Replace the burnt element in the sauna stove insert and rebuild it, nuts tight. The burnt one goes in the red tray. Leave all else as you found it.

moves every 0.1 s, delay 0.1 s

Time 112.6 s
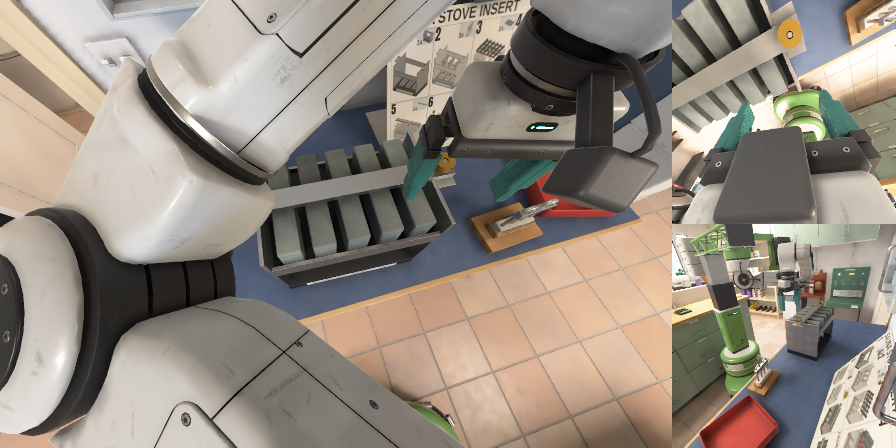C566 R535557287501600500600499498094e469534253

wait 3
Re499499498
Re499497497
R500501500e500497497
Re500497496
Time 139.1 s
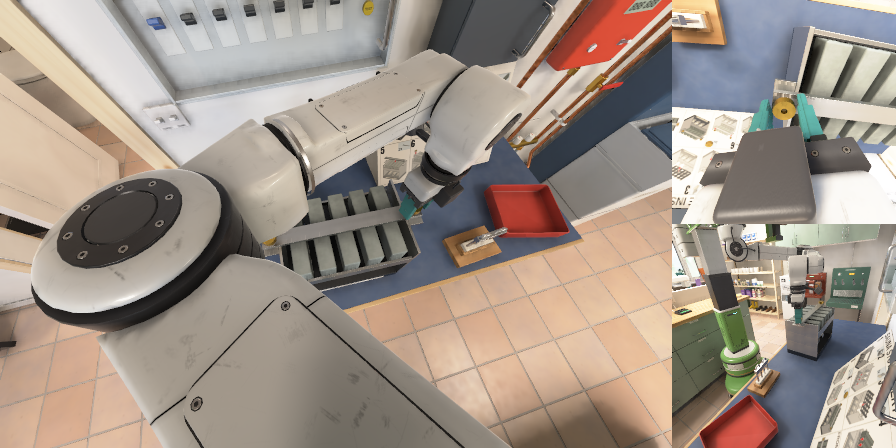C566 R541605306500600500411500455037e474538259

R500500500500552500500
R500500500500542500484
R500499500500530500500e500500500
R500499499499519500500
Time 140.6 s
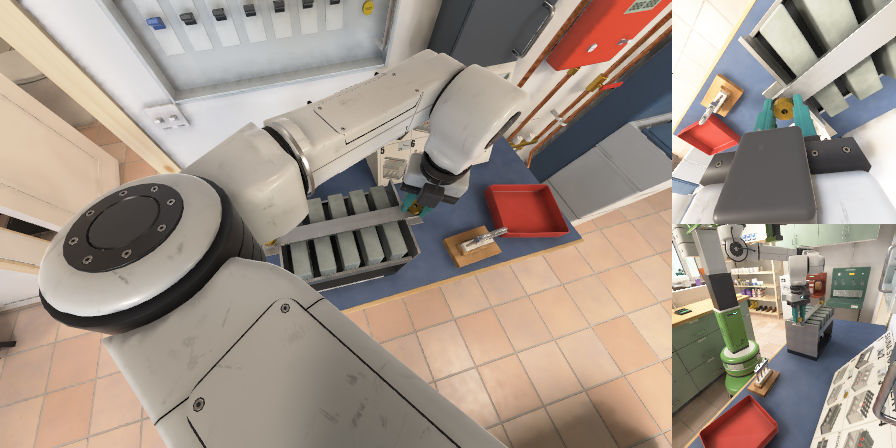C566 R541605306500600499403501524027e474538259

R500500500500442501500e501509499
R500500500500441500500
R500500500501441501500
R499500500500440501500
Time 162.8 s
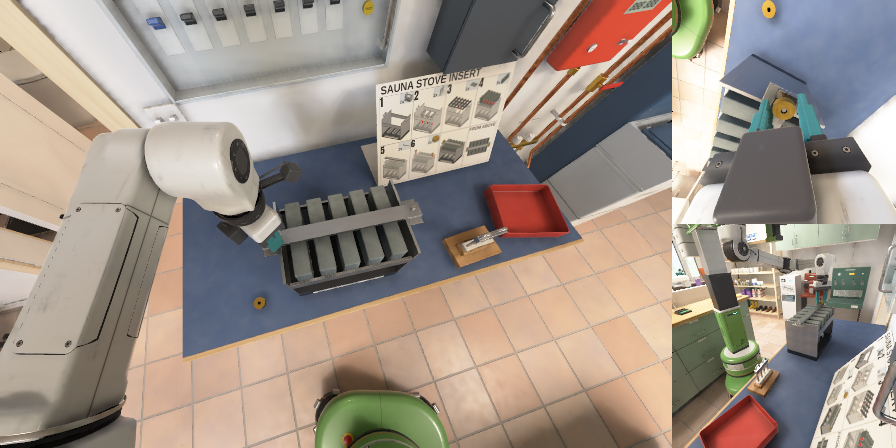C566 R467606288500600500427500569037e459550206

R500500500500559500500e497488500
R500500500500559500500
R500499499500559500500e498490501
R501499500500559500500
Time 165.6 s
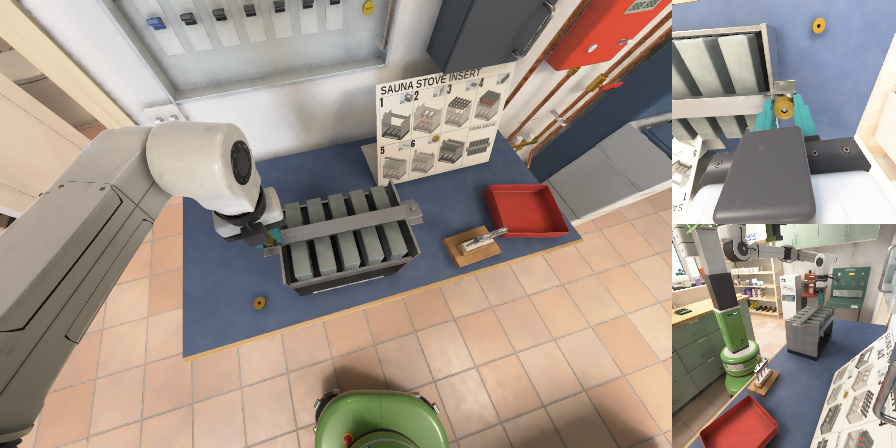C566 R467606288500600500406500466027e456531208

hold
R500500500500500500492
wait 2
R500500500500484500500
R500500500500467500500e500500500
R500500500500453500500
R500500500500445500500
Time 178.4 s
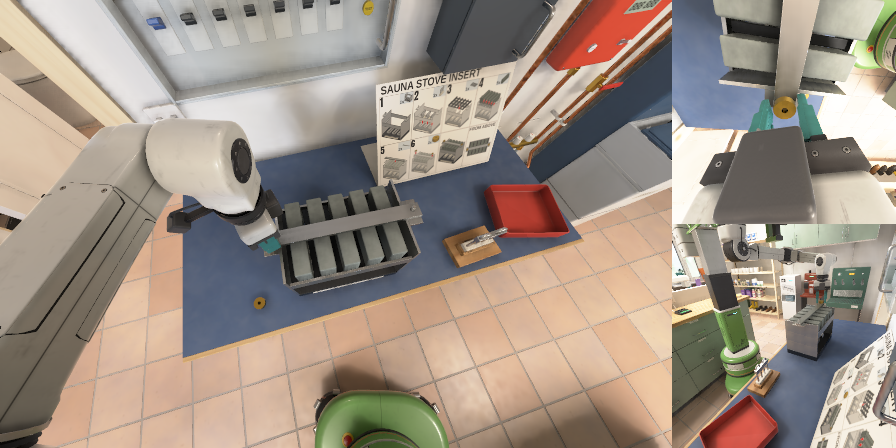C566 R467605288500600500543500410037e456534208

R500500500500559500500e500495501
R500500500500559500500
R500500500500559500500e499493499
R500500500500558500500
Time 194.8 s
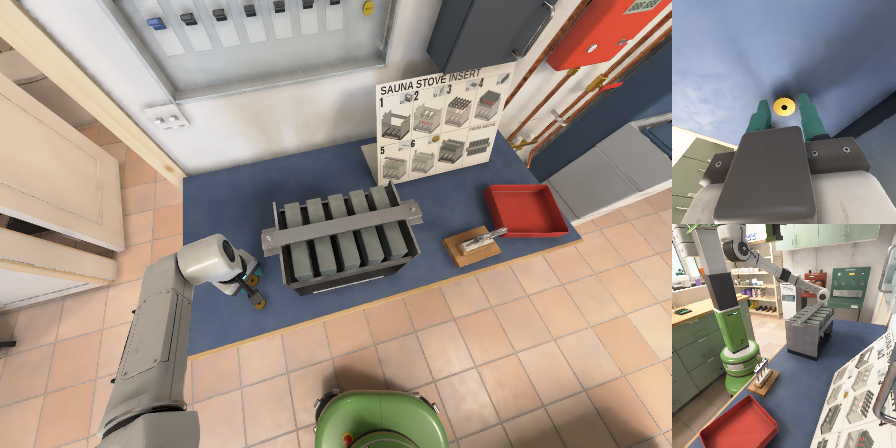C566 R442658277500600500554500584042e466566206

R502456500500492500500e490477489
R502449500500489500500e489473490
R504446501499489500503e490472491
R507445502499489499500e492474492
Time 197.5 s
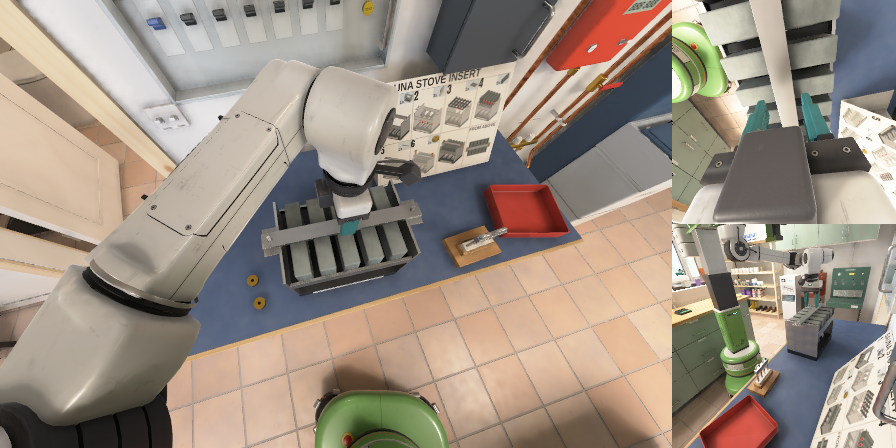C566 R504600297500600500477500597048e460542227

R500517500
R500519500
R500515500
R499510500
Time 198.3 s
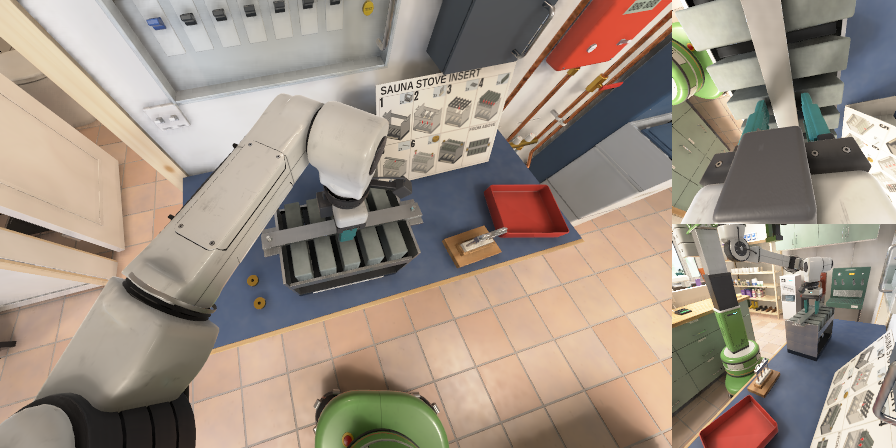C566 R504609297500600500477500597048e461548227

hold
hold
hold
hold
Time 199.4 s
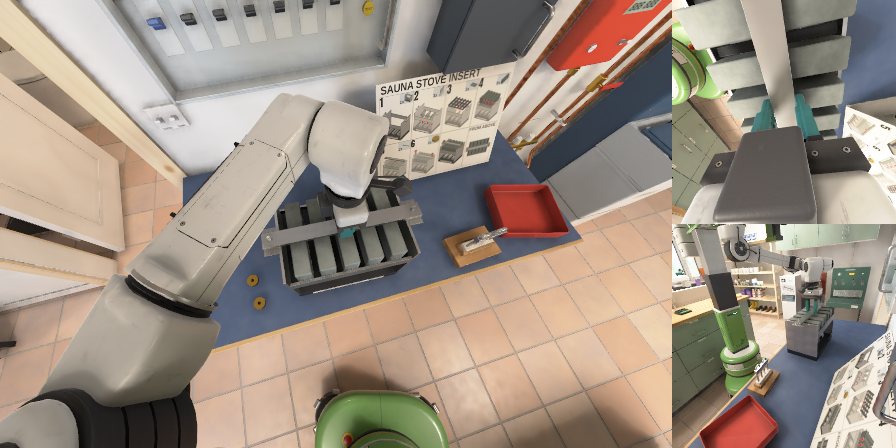C566 R504609297500600499477500597032e461548227

R500481500e497488501
R497478500501501500500e496486498
R483480498501511500500e494485489
R467485495500521500500e492485479
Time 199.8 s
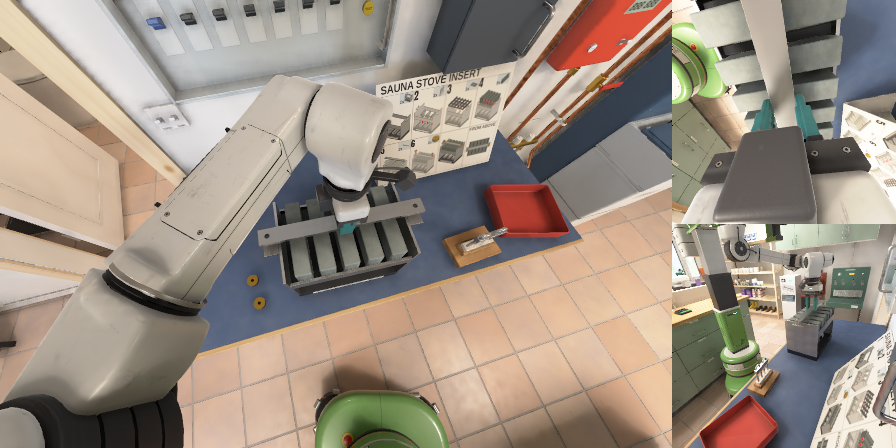C566 R504602297500600500478500597032e460544227

R455489493500526500500e493487475
R451492493500528500500e494487475
R450495493499529500500e495489477
R450497493500529501500e496489479
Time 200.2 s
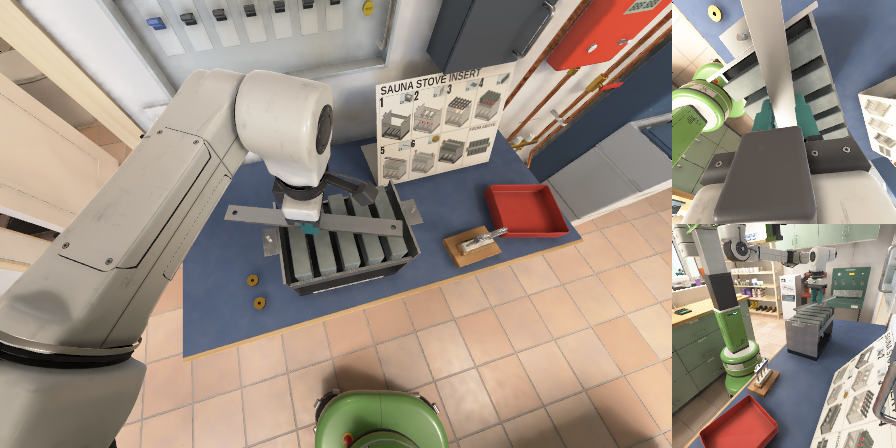C566 R486598295501600500516500599032e458539217

R450497493500529501500e497491481
R450497492500529501500e498492484
R451500492500529500500e499495489
R451504493500529500500e500499492
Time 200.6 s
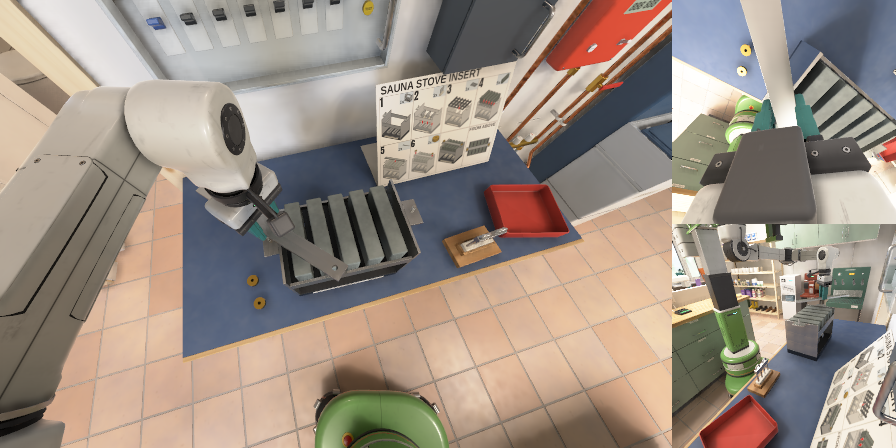C566 R465598291500600500557500582032e456535209

R452510493500529500500e500501496
R454517493500529501500e500504500
R458525494500527501500e501510503
R463530495500523501500e502515507
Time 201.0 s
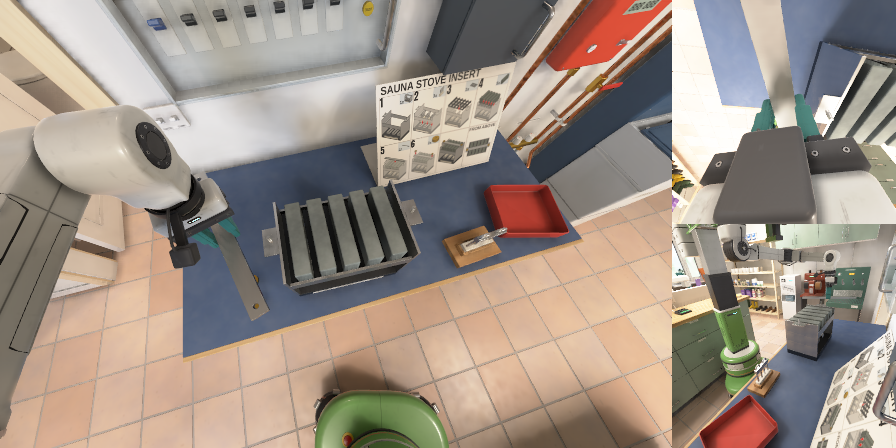C566 R444603288501600500587500549032e457536207

R469538496500514500500e504520508
R474543497500505500500e505522511
R480546497500501501500e506524513
R485548498e507524514
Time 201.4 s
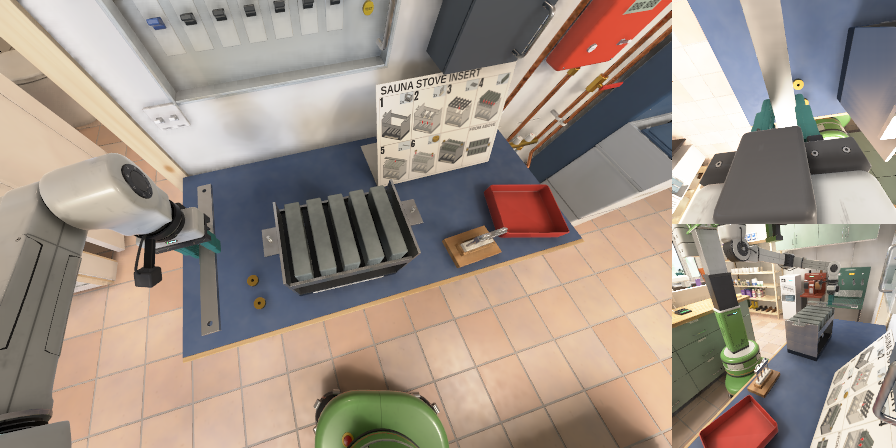C566 R429620286501600500596499527032e458544211

R489550499e509526516
R493550500e511529518
R496549500e512527520
R498546500e513524520
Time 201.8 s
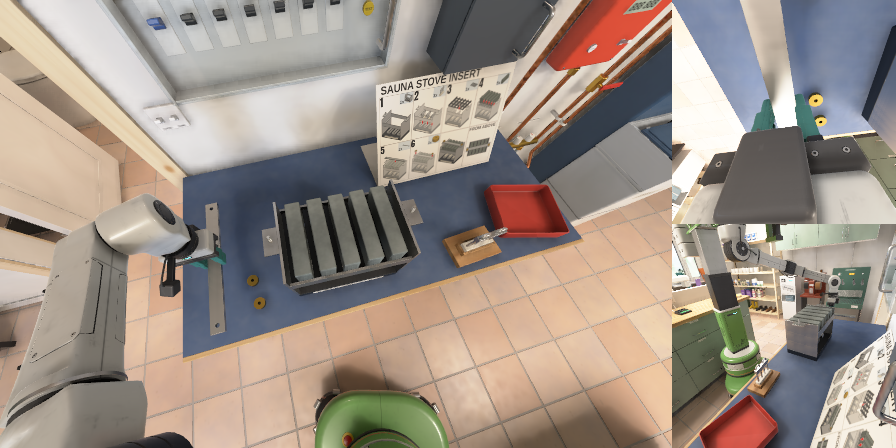C566 R424642285500600500596500527032e462556217

R500537501e511519519
R501527501e509514515
R501516501e506509511
R501509501e504505507
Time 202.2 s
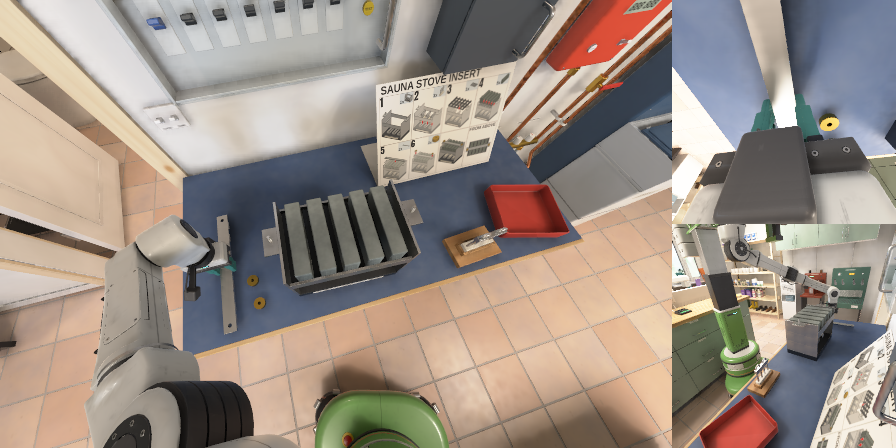C566 R423659285500600500596500527032e467565225

hold
hold
R501498499
hold
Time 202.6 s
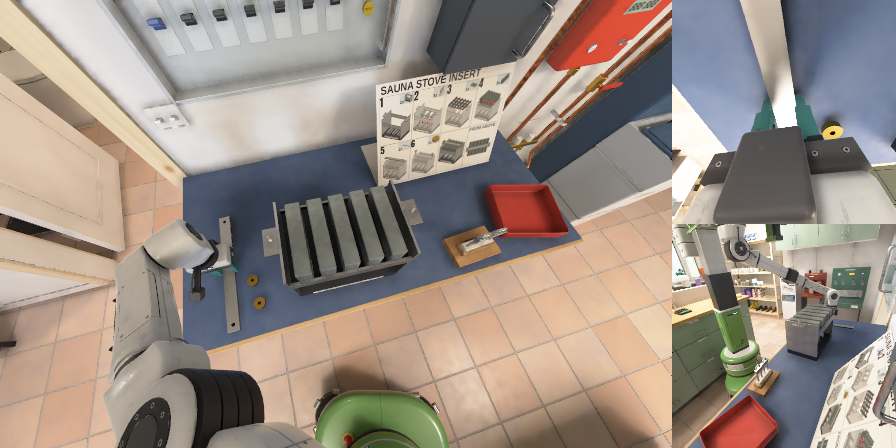C566 R423662285499600501596500527032e469566227

R501500499499501499516
hold
hold
R501500500499500500500
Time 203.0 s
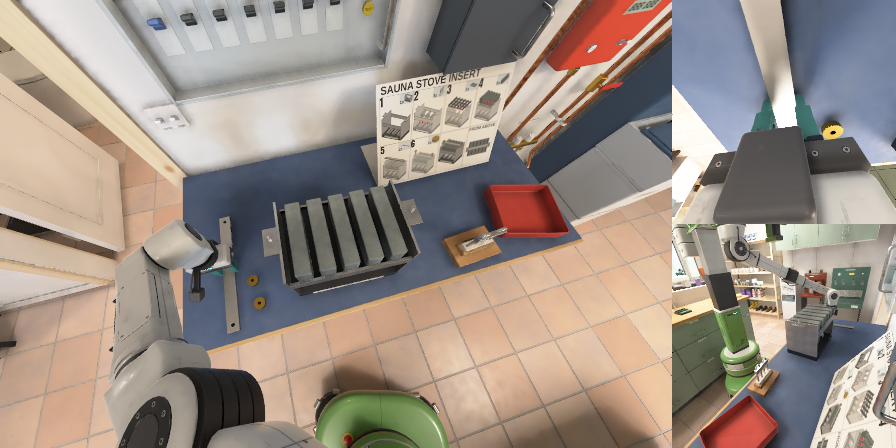C566 R423662285500600501596500527032e469566227

hold
hold
R500498499
R500488500
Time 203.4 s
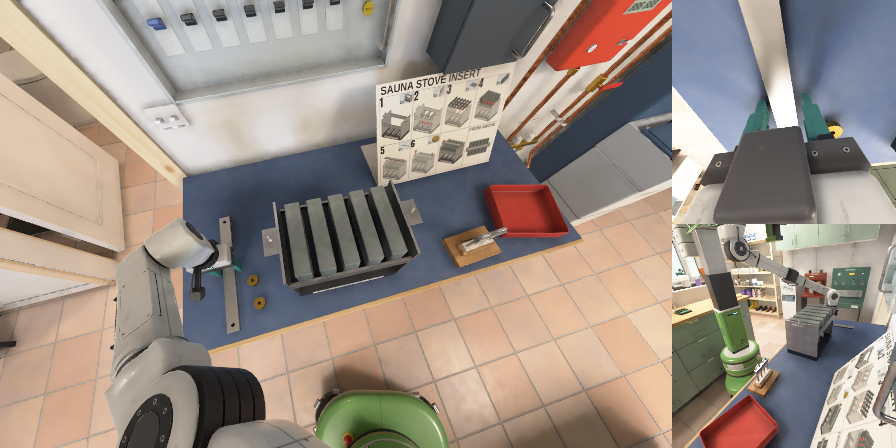C566 R423662285500600500596500527048e469566227

R500475500
R501462500
R503453499e484474479
R505447500
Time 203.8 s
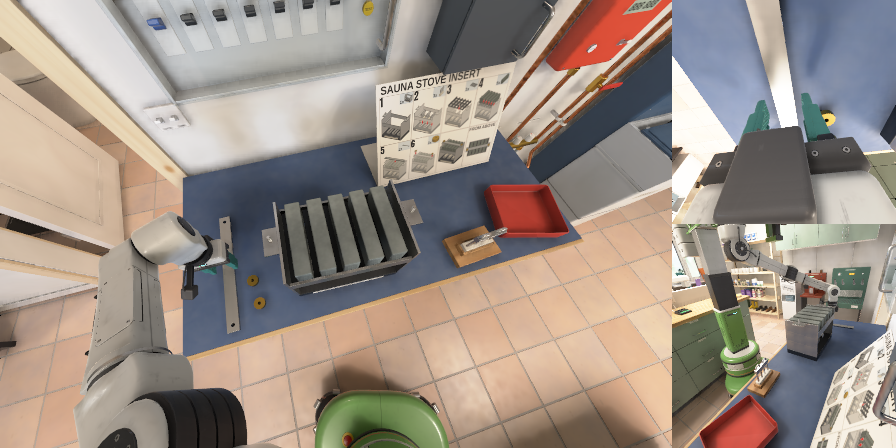C566 R423653285500600500596500527048e465562222

R507445500500501499497
R511444502500501499497
R515445502e490470487
R521447503
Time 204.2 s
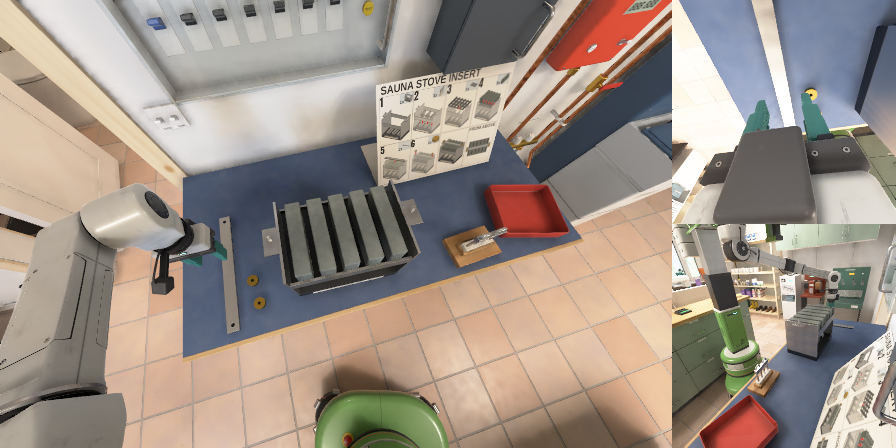C566 R426629285500600500597500526048e460550213

R526450504
R533455506
R540462507499501499500e497479497
R547471508e498483500
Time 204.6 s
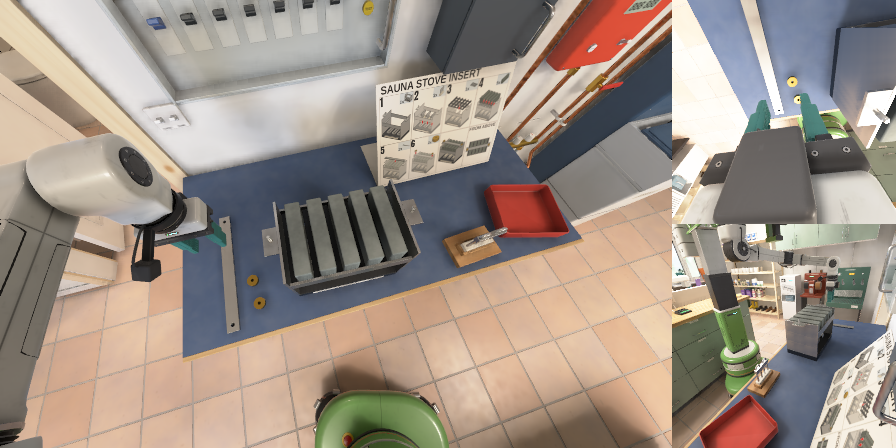C566 R437608287500600500597500526045e457538208

R551480508500501500497e499491503
R554489509e500497508
R556495509e500498511
R557499509
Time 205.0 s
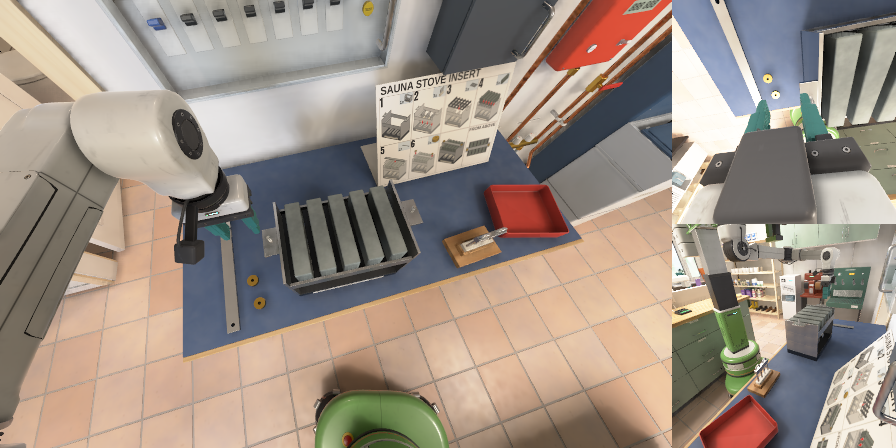C566 R458599291499600500597501525042e456534209

R556500509
R556500510
R556500509
R556500509500501499500
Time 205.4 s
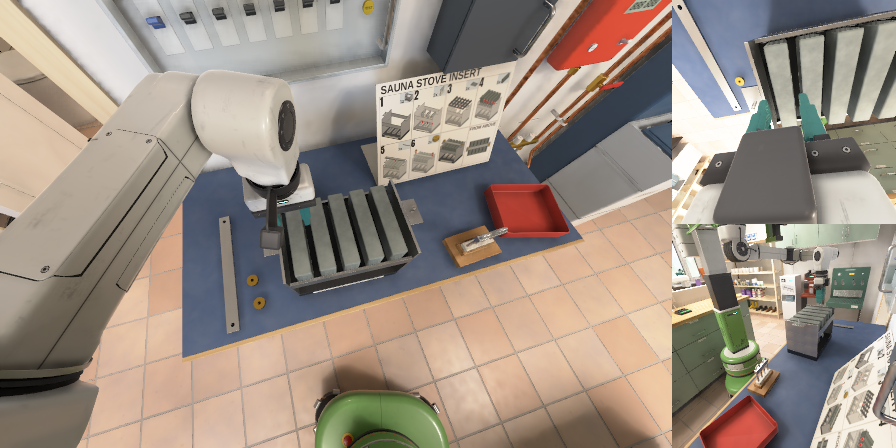C566 R482598295500600500597500525042e457535217

R556501509500501499497
R555503509
R554503509
R552505508
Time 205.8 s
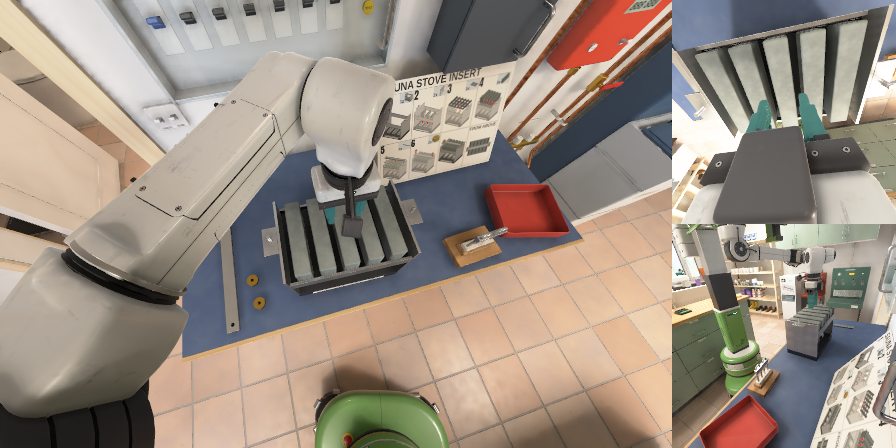C566 R507599299500600500597500524042e460538231

R547507507500501500500e516507535
R534508505e513504526
R521509503
R509506501
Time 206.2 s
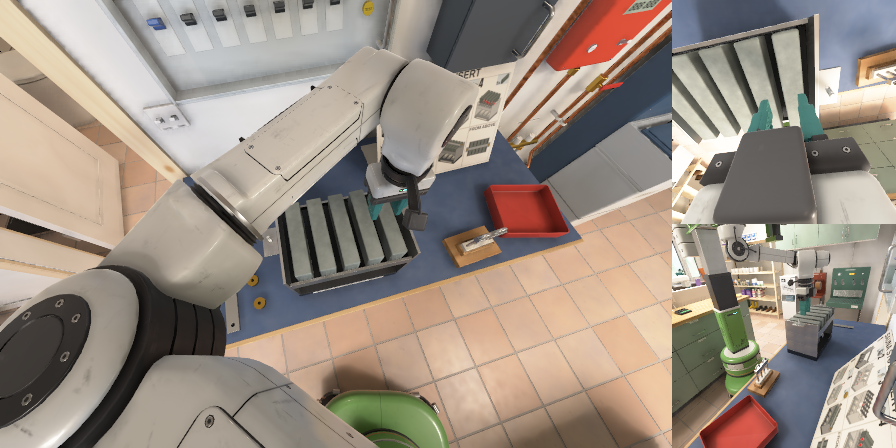C566 R526602302500600500597500523039e467542246

R503502501
hold
hold
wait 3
R500510500
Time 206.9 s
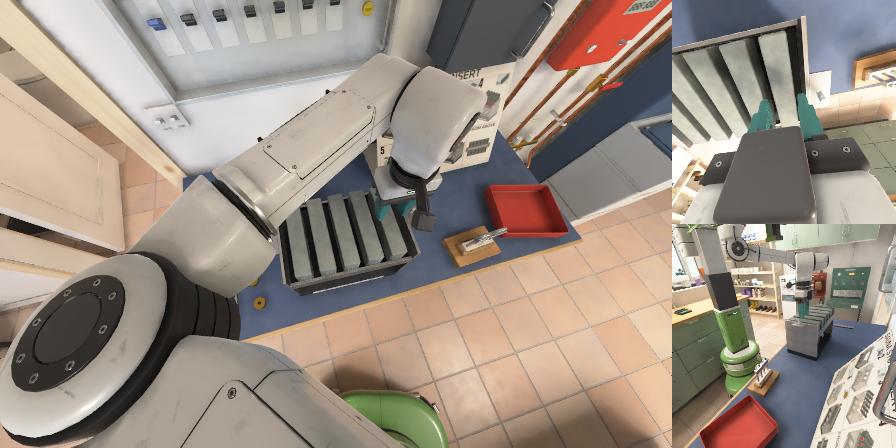C566 R528604303500600500597500523039e468543248

R500520500
R500523500
R500520499
R500514499
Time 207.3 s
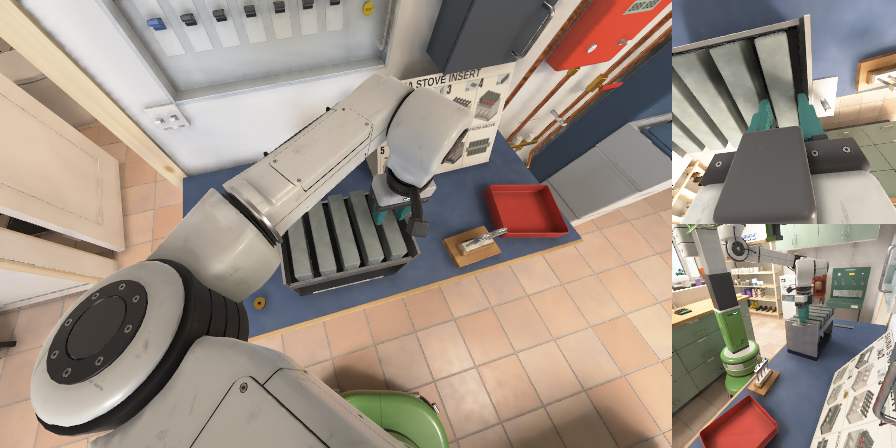C566 R528611303500600500597500523039e469547247

R500508500
R500503500
R500501500
R500500500500500500483
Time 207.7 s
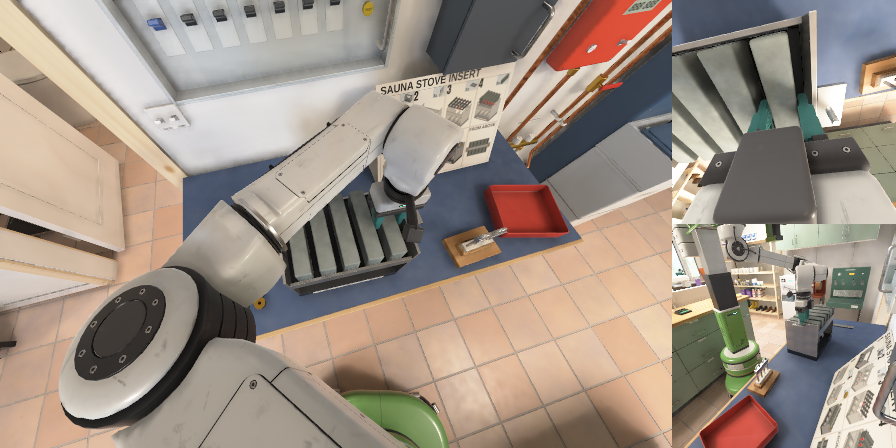C566 R528615303500600500597500523039e469550246

hold
hold
hold
hold
hold
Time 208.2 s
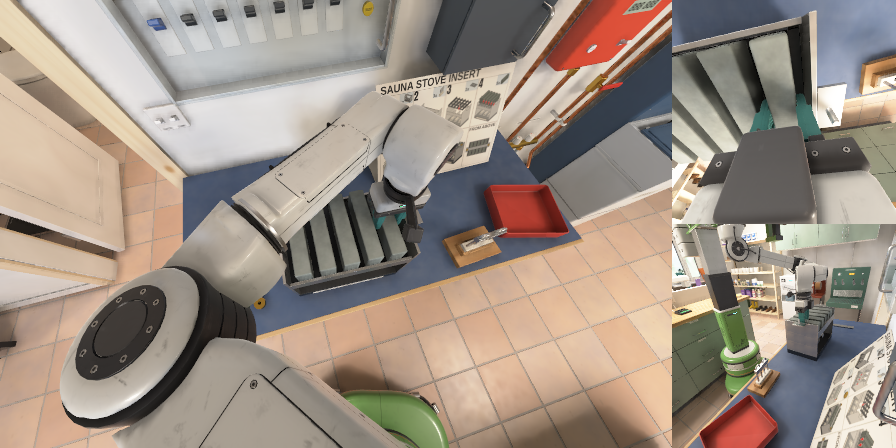C566 R528615303500600500597500523034e469550246

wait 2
R500489500
R500477500e496485502
R500463500e495476504
R502453500
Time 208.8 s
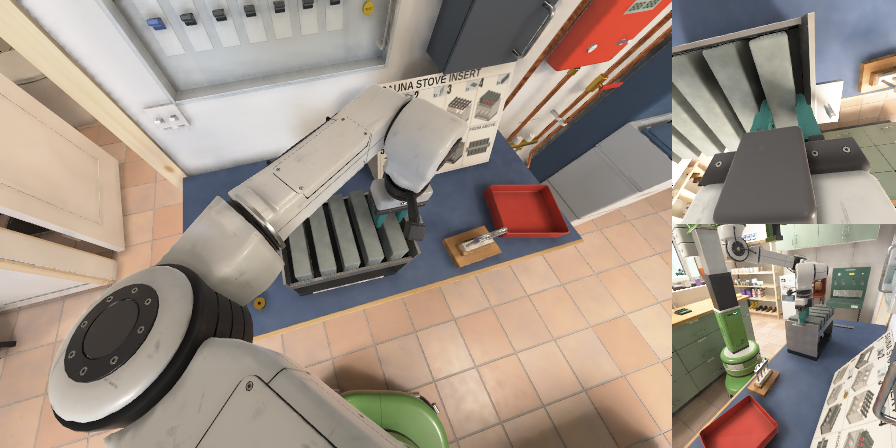C566 R528611303500600499597500523034e468547247

R507449504
R515452510501500500500
R528468519
R539485526500499500500e527491542
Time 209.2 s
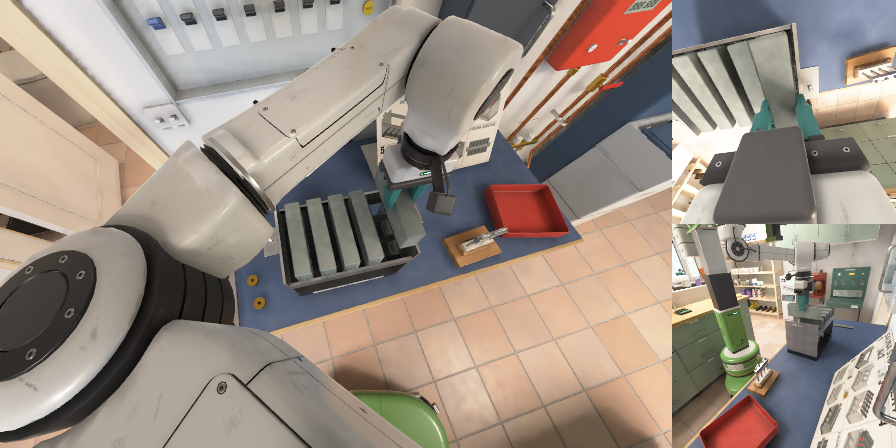C566 R531592305500600500597500523034e469537252

R545497530e534497545
R546500530e535499541
R545503530e538502538
R544507530501499500500e540503535
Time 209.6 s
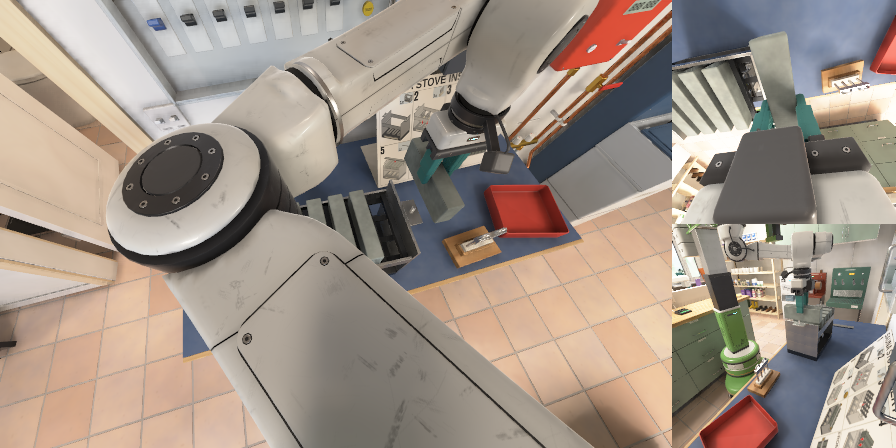C566 R549590317500600499597500524034e482535270

R544511530e540503531
R543515529e542506528
R540520527e541510523
R537526525e540512519
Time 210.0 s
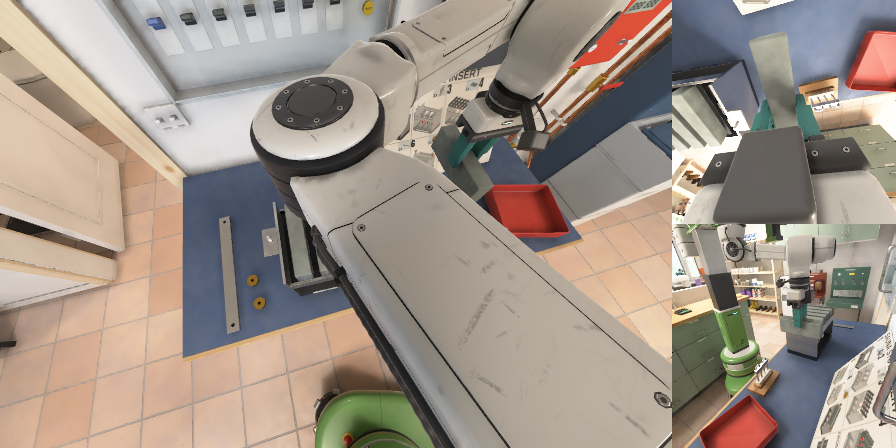C566 R568595330500600499597500525034e500537284

R533532523501499500500e538514515
R529537520e536517511
R523542516e531521506
R518546513e528523503
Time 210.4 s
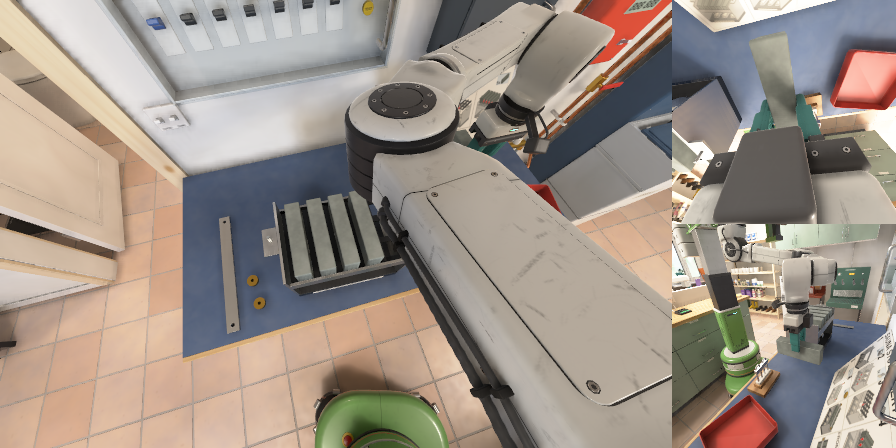C566 R583610340500600500597500526034e517544291

R511549509500499500500e523524499
R506550505e520524497
R502550502e516524495
R500547501e514523494
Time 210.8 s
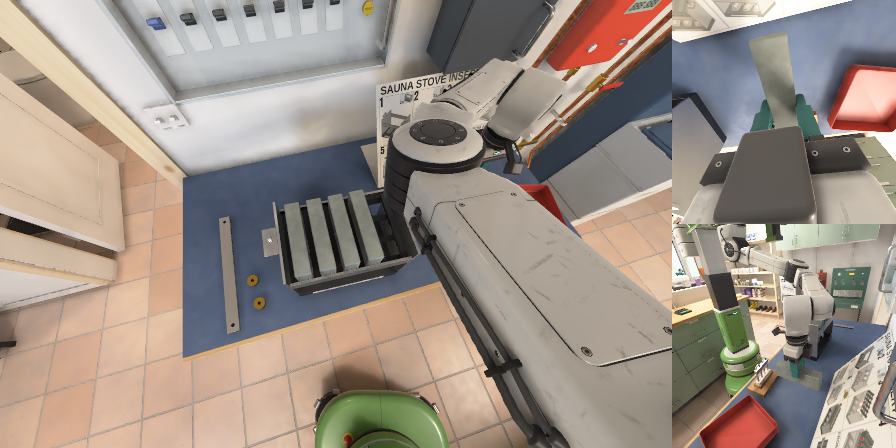C566 R589632344500600499596500527034e529555291

R499538500e512518495
R498527500e509512496
R499516500e506508497
R499508500e503504498
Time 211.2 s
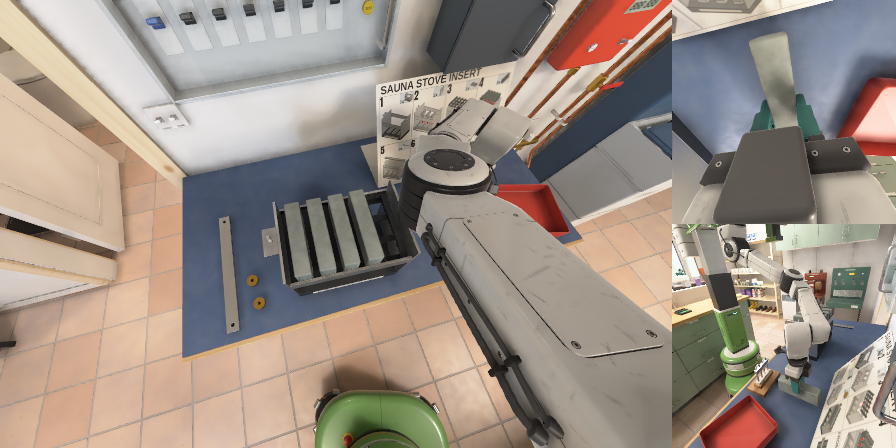C566 R589650344500600500596500527034e535563289

R500502499e501501499
R499499500e499499500
Re499499501
hold
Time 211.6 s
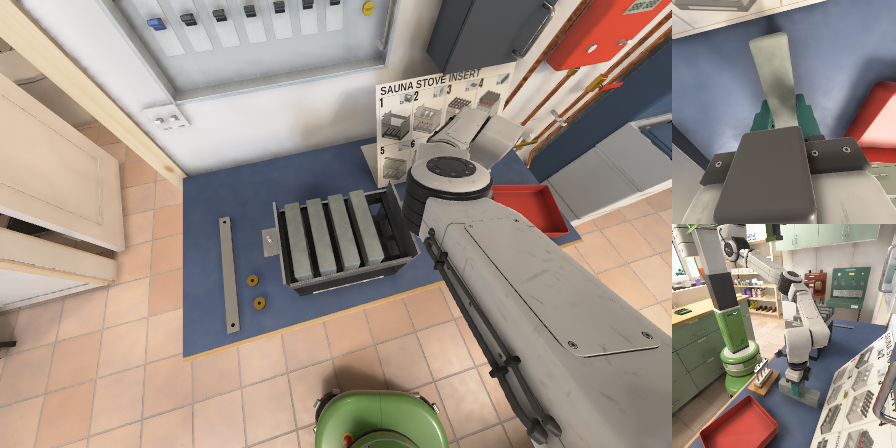C566 R589653344500600499596500527034e536565288

R500497500500500500500
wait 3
R500499500500500500510
R500500500500500500505
hold
hold
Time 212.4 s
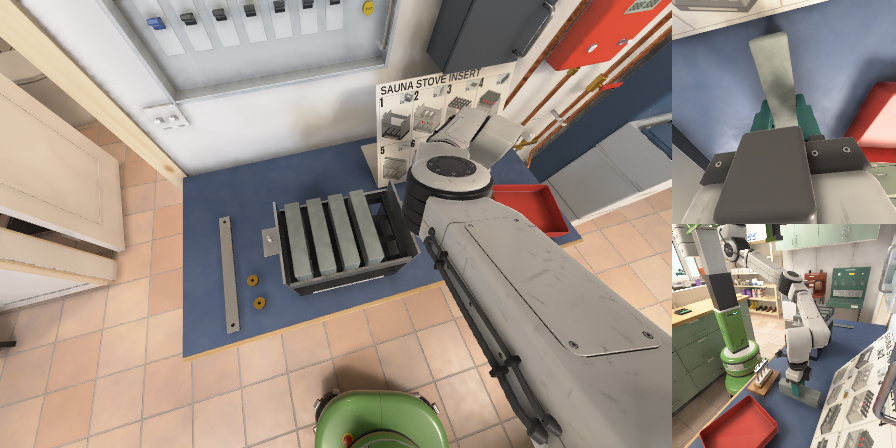C566 R589653345500600500596500527035e536565289

R500500499
hold
R500499499
R499491499
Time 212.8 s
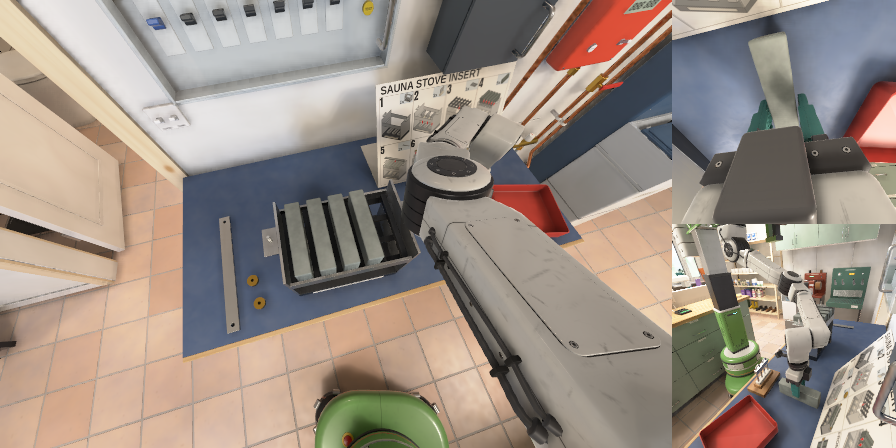C566 R589653345500600500596500527039e536565289

R499481500501500500500
R499470500
R498463499
R495456497e481478505
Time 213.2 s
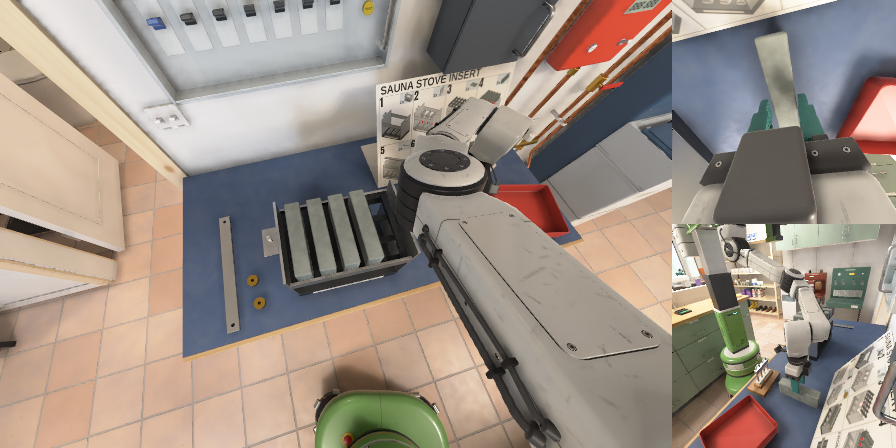C566 R588645344500600500596500527039e532562289

R490451493e476475504
R484451490499501500500e471476500
R479454487e467479496
R473458483e463481492
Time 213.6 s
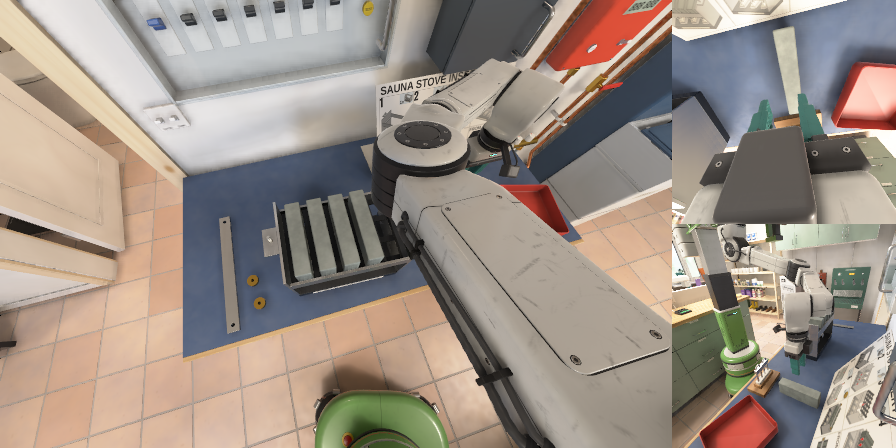C566 R584626342500600501597500526039e522552290

R468462480e460483488
R463468478e459486484
R460474476499501500500e457488479
R458479474
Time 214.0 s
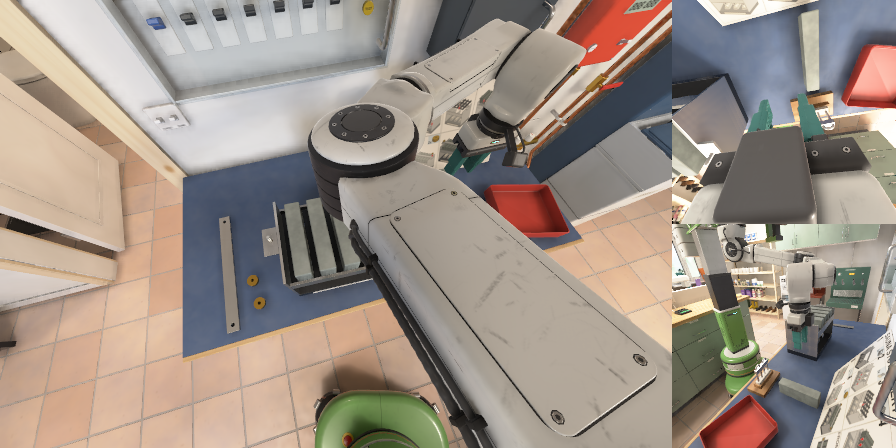C566 R571609334500600501597500526039e505545285

R456483473
R455486473
R455489473e462494466
R455493472499501501500e464493464
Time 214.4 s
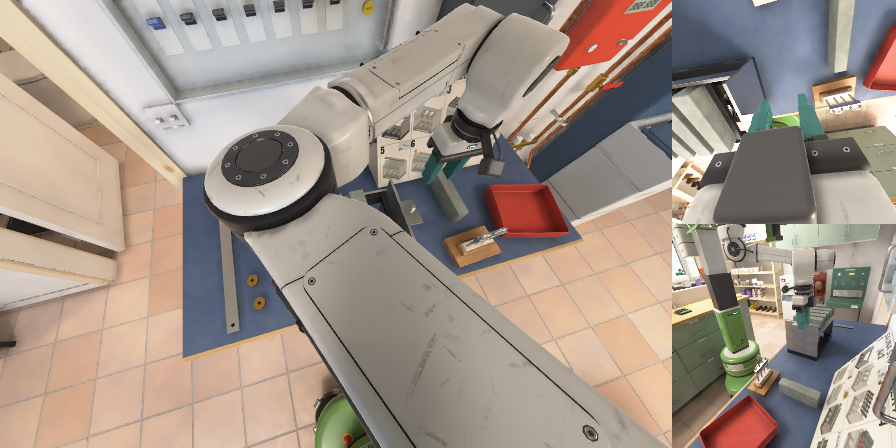C566 R553601323500600501597499525039e487542273

R454495472e466495461
R454497472e467496457
R454498472500501500500e470498454
R457501474e475498456
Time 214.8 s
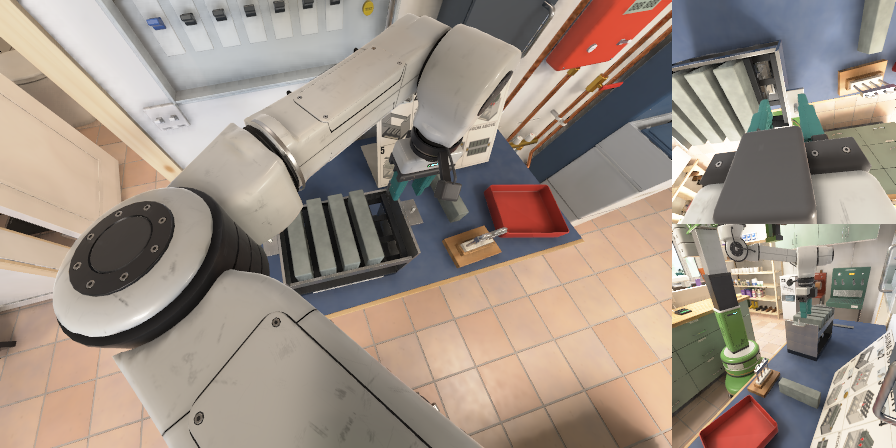C566 R533599310500600500597500524039e472539256

R462506477
R474511484499500500500
R487513492
R495510497
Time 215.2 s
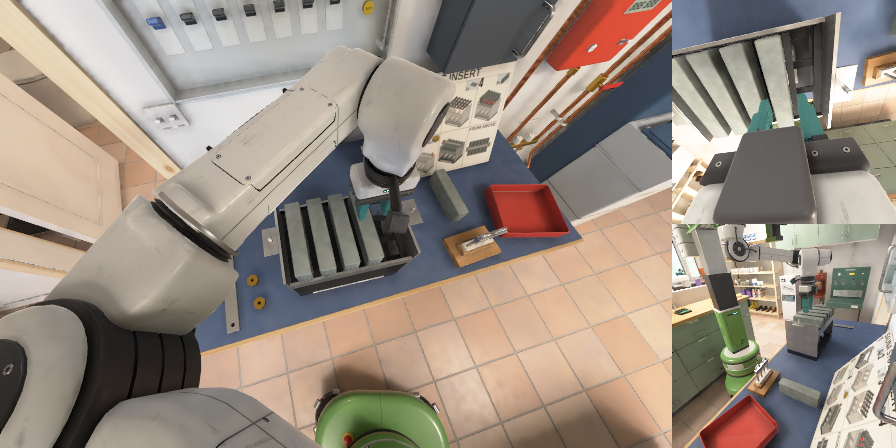C566 R518601301500600500597500523039e463540239

hold
hold
hold
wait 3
R500510500
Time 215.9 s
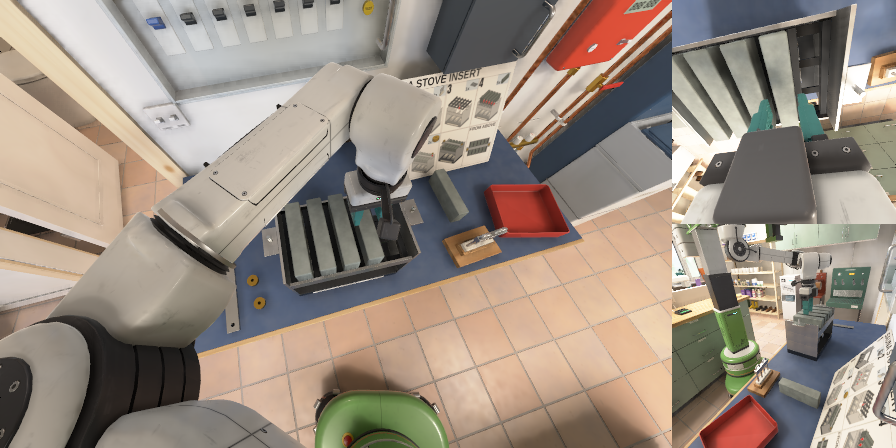C566 R516604300500600500597500523039e463541237

R500520500
R500523500
R500520500
R500515500
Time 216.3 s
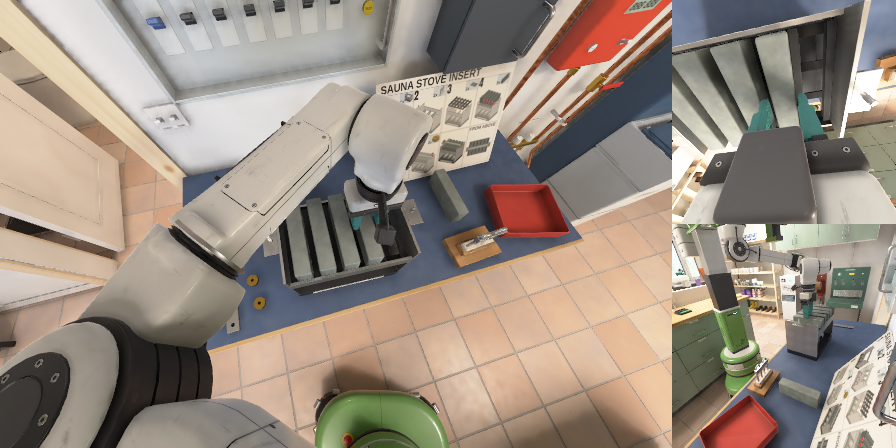C566 R516610300500600500597500523039e464545237

R500509499
R500503500
hold
R500500500500500500483
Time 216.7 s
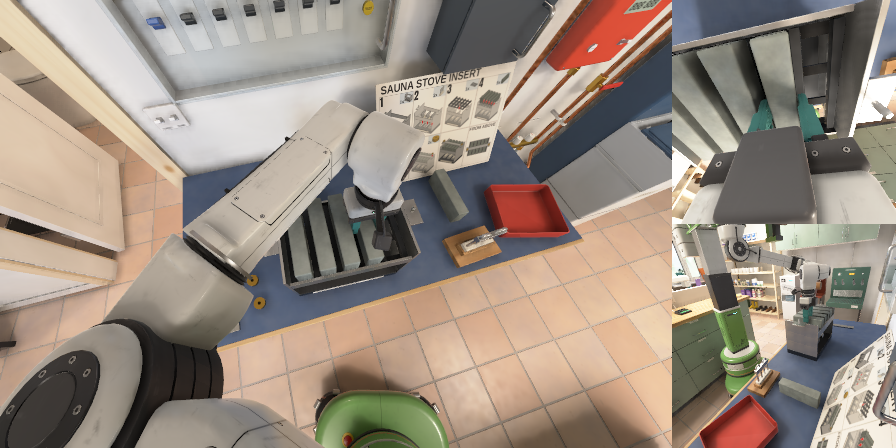C566 R516615300500600500597500523039e464548237

hold
hold
hold
hold
hold
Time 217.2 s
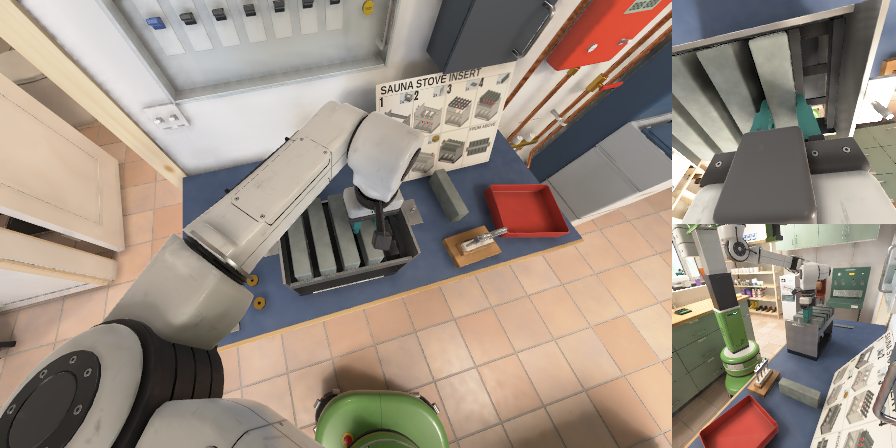C566 R516615300500600500597500523034e464548237

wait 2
R500488500e498490502
R500477500e497483503
R500464500
R502455501
